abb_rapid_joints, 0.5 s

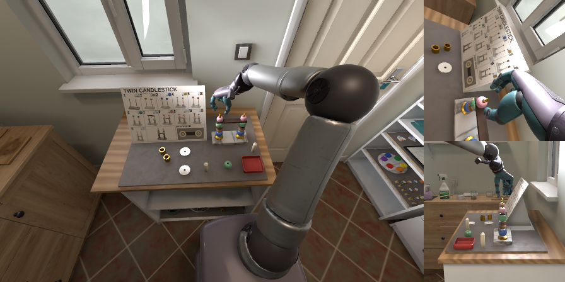R joints 26 33 31 85 19 45 -67, 610 64 236, 0 0 -100, 60 80 0, 43, tips 15 18 124, 24 76 125, 6 76 125, -10 40 66, -22 39 60. Torso joints 704. Base. Head -4 52. Camera 18 148 753, 62 -4 -78, -7 -100 0
MoveAbsJ [25.9,33.4,31.4,84.9,19.0,44.9,-66.7], vmax, fine, tool0;
g_MoveTo 43.4;
Set_thumb [15.2,17.9,123.9];
Set_index [24.2,76.1,125.3];
Set_middle [6.1,76.4,125.1];
Set_ring [-9.7,40.1,66.0];
Set_little [-21.6,39.1,59.7];
Set_torso [704.2];
Set_base [0.0,0.0,0.0];
Set_head [-4.1,51.6];

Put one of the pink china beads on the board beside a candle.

MoveAbsJ [26.0,36.1,31.6,87.0,19.0,40.8,-68.8], vmax, fine, tool0;
g_MoveTo 43.8;
Set_thumb [15.3,17.6,123.9];
Set_index [24.3,76.3,125.3];
Set_middle [6.1,76.9,124.9];
Set_ring [-9.7,40.1,66.1];
Set_little [-21.4,39.1,59.8];
Set_base [-0.2,0.1,0.0];
